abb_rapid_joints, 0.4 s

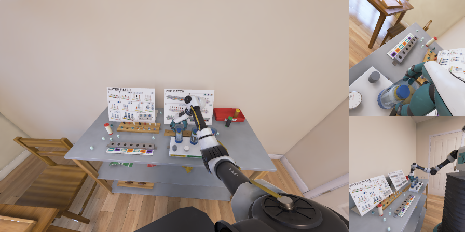R joints 41 18 74 52 -102 -64, 555 -266 155, 0 0 -100, 32 95 0, 50, tips 15 15 124, 24 79 125, 6 79 125, -10 40 64, -21 39 57. Torso joints 461. Base. Head -22 40. Camera 71 -36 723, 71 -29 -64, -38 -93 0
MoveAbsJ [40.8,17.7,73.6,51.5,-102.3,-64.4], vmax, fine, tool0;
g_MoveTo 49.6;
Set_thumb [15.2,14.5,124.3];
Set_index [23.8,78.8,125.5];
Set_middle [6.2,79.3,125.3];
Set_ring [-9.6,39.9,63.8];
Set_little [-21.2,39.4,57.5];
Set_torso [461.0];
Set_base [0.0,0.0,0.0];
Set_head [-22.1,40.0];

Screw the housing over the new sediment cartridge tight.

MoveAbsJ [26.5,12.6,95.5,24.7,-86.6,-16.7], vmax, fine, tool0;
g_MoveTo 33.9;
Set_thumb [18.3,49.8,114.2];
Set_index [21.8,58.7,121.4];
Set_middle [6.0,58.3,119.2];
Set_ring [-9.6,39.9,60.0];
Set_little [-20.9,39.8,53.9];
Set_base [0.0,-0.1,0.0];
Set_head [-22.2,40.0];
